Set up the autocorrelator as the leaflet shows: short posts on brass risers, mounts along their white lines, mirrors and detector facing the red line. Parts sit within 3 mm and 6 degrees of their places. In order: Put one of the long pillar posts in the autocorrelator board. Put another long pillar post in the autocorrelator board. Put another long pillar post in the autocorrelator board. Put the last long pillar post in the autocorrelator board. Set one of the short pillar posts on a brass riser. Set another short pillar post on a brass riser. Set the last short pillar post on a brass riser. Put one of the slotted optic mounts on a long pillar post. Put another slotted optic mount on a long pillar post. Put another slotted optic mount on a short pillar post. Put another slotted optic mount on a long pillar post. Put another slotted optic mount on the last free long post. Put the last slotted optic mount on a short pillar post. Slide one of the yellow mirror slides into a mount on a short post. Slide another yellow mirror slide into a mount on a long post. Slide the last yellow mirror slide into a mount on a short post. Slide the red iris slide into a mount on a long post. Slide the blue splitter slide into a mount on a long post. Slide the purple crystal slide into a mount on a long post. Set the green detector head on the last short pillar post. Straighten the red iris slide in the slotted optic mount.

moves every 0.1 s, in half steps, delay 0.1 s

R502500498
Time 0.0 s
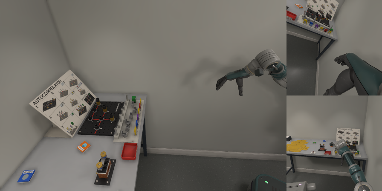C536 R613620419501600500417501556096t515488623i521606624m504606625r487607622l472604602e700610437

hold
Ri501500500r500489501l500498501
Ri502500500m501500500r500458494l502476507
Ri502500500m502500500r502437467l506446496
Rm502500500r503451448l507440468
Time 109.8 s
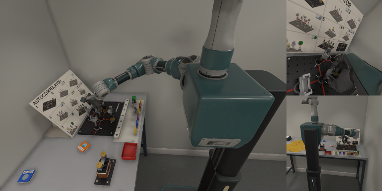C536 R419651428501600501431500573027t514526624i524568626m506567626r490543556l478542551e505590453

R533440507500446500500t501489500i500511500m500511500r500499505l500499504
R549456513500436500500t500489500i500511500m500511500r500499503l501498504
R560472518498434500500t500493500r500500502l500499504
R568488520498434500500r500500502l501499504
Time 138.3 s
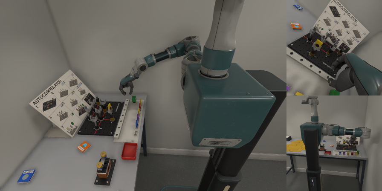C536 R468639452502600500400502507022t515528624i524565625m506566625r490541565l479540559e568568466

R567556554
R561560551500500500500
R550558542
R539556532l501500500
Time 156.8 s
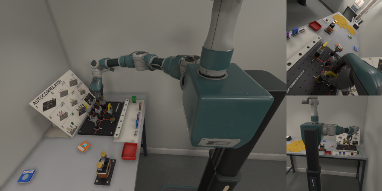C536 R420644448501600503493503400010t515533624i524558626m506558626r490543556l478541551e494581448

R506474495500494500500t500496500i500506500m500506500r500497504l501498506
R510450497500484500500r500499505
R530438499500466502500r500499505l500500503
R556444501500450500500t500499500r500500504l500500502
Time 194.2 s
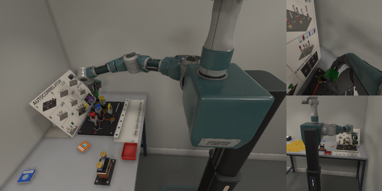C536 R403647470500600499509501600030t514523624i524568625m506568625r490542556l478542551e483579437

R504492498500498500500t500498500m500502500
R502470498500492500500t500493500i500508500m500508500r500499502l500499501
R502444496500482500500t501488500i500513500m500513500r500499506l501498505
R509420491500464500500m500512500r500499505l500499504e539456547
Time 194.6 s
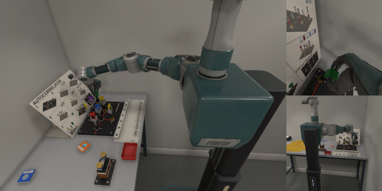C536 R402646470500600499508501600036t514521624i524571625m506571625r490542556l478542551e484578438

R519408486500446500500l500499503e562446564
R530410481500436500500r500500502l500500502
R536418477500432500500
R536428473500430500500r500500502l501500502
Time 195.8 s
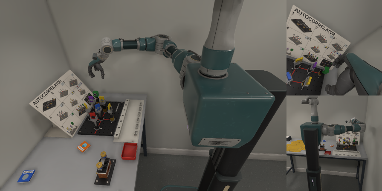C536 R420609458501600500404501526060t515509624i524584625m506584625r491540566l478539559e525564465

hold
R504498498500498500500
R504498498
R504498496500496500500t500504500i500497500m500497500
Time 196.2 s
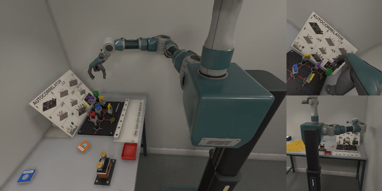C536 R421609457501600500400501508060t515509624i524584625m506584625r491540566l479539560e527565466

R498494482500474500500t500509500i500491500m500492500
R495490466500450500500t500513500i500487500m500488500
R495494446500438500500t500511500i500488500m500488500
R496504434500436500500t500510500i500490500m500489500
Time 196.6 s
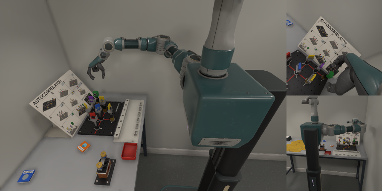C536 R420609454501600500401501490044t515517624i524575625m506577625r491540566l479539560e526565465

R497514424500436500500t500507500i500496500m500496500e467504489
R496522418500434500500t500502500i500497500m500496500e458504486
R496526414500434500500t500502500e452508482
R496532412500436500500t500502500i500498500l500500499
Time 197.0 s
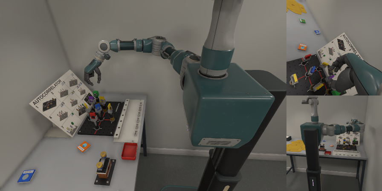C536 R419611441501600500413501451026t515527624i524567625m506568625r491540566l479539560e519566463

R496540414500436500500t500501500i500499500l500501500
R496546416500436500500t500502500i500499500m500499500
R497552420500436502500t500501500i500501500m500500501
R497556426500436502500
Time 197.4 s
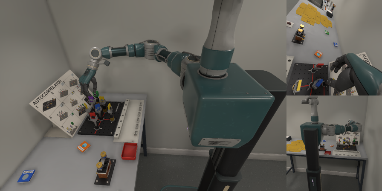C536 R418618424501600500444501417022t515528624i524565625m506565625r491540566l479539559e507570458

R498560440500442500500l500499500e436526456
R500560454500448500500m500500499e444522457
R501552472500458502500
R503542486500470500500
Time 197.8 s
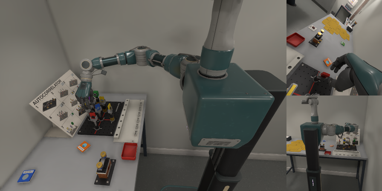C536 R417632409501600500489500401022t515529624i524566625m506565626r491540566l479539560e495575450

R504524496500484500500
R502508496
hold
hold
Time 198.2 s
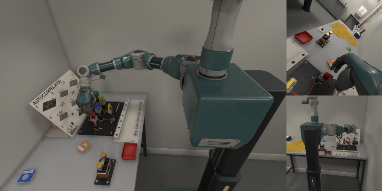C536 R417638407500600500504500400022t515529624i524566625m506565625r491540566l479539560e491578446

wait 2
R502498500
hold
R504498500
hold
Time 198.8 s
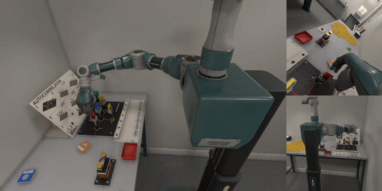C536 R417638408500600500504500400022t515529624i524566625m506565625r491540566l479539560e491578446

hold
hold
R502512498
R502524498
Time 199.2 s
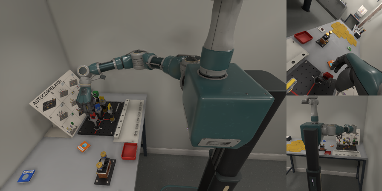C536 R417638408500600500503500400022t515529624i524566625m506565625r491540566l479539560e491578446

R502528498
R502520498
R504510498
R504502498
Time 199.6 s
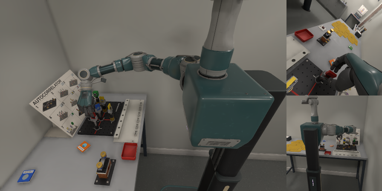C536 R417643408500600500504500400022t515529624i524566625m506565625r491540566l479539560e491581445

hold
Rt500502500i500498500m500498500
Rt500505500i500496500m500496500
Ri500496500
R502498498t500504500i500495500m500496500
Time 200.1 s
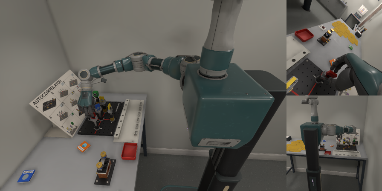C536 R417643408500600500504500400018t515531624i524564625m506563625r491540566l479539560e491581446

Rt500504500i500495500m500496500
Rt500504500i500495500m500496500
Rt499504500i500495500m500496500
Rt499504500i500495500m500496500
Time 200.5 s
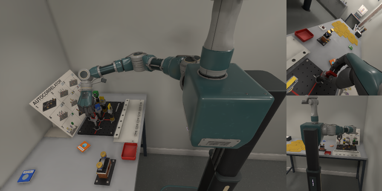C536 R417643408500600500503500400007t516536624i524558625m506558625r491540566l479539560e491581445

Rt500501500i499499500m500500499
Rt501506498i499498499m500499499r500500499l500501499
Rt501508497m500498499r500500497l501500497
Rt501509497i499496498m500496499l501500497
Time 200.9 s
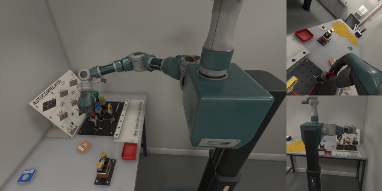C536 R417643408500600500503500400006t515536625i524556626m506558625r491540566l479539560e491581445

Rt501507498r500500497l501500497
Rr499500497l500500497
hold
Rr500500497l500500498
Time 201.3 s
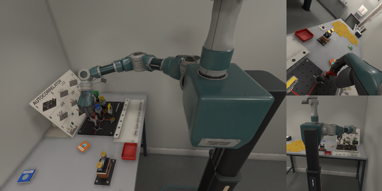C536 R417643408500600500504500400004t515537624i524556625m506557625r491540562l479539556e491581445

hold
R502498498500502500500
R502498498500516500500r500501499l500501499
R500498498500530500500t501506498i500497499
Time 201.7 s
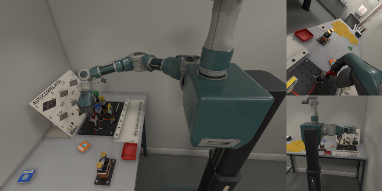C536 R417643408500600500502500400004t515537624i523556625m506557625r491540559l479539554e491581446

R502498498500524500500t500502500i500499500m500499500
R502498498500512500500t500499500i500501500m500501500r500499501l500499501
Rt500499500i500501500m500501500
Rt500498500i500502500m500502500
